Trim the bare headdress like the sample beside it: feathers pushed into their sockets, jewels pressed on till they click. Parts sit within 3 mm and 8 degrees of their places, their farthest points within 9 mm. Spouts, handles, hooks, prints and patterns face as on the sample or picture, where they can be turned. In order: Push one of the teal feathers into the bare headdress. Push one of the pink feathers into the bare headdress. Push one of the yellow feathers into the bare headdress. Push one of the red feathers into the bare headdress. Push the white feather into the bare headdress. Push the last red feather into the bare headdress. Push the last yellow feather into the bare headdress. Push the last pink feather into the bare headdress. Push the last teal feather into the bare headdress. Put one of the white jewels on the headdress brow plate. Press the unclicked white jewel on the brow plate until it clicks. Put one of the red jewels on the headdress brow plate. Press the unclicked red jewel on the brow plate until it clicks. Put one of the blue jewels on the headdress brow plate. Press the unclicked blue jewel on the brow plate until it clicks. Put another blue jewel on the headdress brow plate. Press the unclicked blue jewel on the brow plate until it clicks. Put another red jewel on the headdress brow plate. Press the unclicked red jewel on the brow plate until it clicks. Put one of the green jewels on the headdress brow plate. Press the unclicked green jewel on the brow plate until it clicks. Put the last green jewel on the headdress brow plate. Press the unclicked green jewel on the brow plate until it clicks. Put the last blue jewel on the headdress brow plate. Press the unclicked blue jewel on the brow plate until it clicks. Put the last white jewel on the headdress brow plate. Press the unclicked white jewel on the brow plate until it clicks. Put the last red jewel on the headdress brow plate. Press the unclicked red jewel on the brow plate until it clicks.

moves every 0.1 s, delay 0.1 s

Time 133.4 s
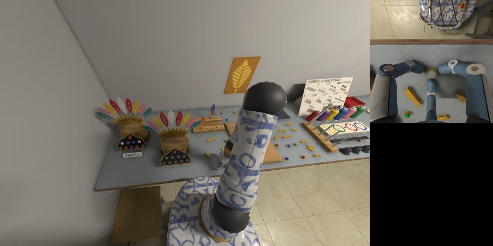C548 R560690331500600500408500540031t500476632i520512632m479512632e552548315

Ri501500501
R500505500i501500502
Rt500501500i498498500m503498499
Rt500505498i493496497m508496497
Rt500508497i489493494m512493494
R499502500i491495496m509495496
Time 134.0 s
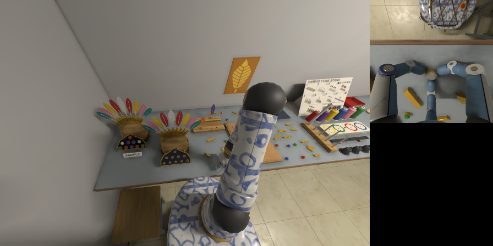C548 R561691331500600500408500540023t500479629i516510629m484509629e552548316

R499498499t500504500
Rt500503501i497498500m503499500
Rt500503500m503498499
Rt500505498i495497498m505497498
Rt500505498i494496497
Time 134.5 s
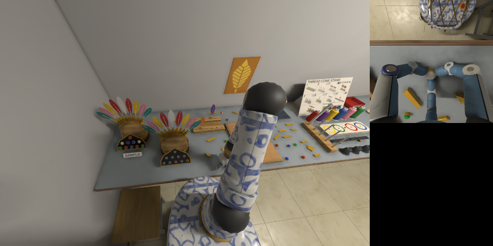C548 R560691331500600500408500540017t500482630i514508630m487508630e552548315

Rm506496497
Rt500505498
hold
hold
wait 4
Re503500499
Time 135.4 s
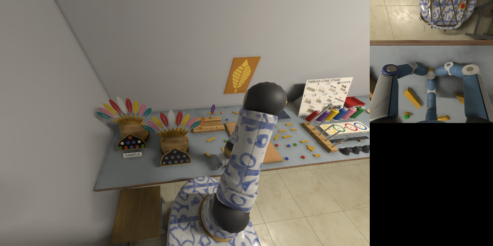C548 R560691331500600500408500540016t500483631i513508630m487508630e552548315

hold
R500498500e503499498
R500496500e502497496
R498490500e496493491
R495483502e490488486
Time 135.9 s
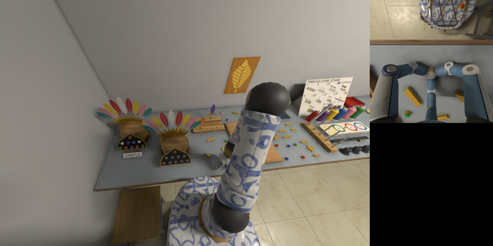C548 R560689331500600500408500540016t500483631i513508630m487508630e553547314

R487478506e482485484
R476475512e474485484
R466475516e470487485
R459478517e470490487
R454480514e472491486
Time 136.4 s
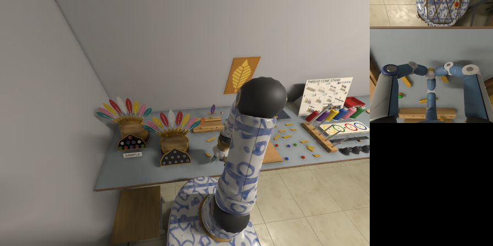C548 R548677336500600500408500540016t500483631i513508630m487508630e542540306

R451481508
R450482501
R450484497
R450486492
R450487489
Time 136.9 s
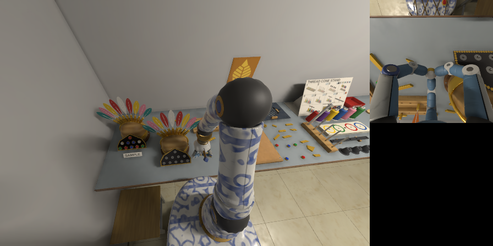C548 R521667338501600500408501540016t500483631i513508630m487508630e527535296

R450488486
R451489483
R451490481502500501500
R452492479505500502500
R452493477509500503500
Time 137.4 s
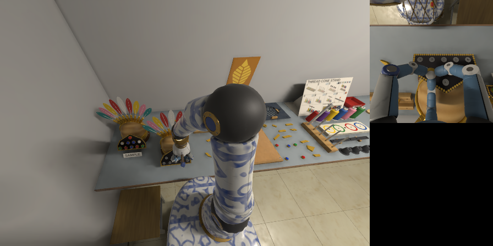C548 R493661329501600503408500540016t500483631i513508630m487508630e520533287

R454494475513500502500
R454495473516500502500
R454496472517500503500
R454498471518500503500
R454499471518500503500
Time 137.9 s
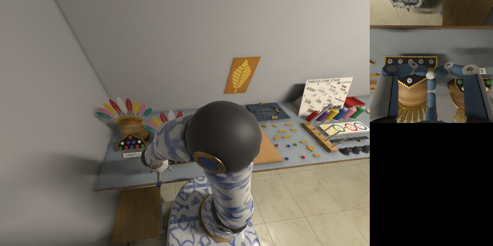C548 R468658316498595531408486537016t500483631i513508630m487508630e512532275

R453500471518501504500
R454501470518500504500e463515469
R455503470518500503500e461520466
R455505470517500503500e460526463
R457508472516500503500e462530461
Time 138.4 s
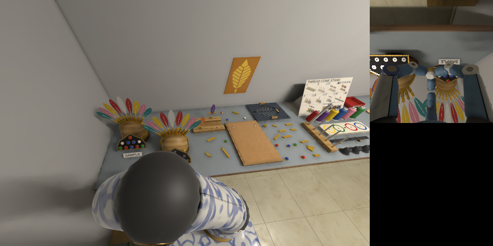C548 R442658301494579562409470530016t500483631i513508630m487508630e493539260

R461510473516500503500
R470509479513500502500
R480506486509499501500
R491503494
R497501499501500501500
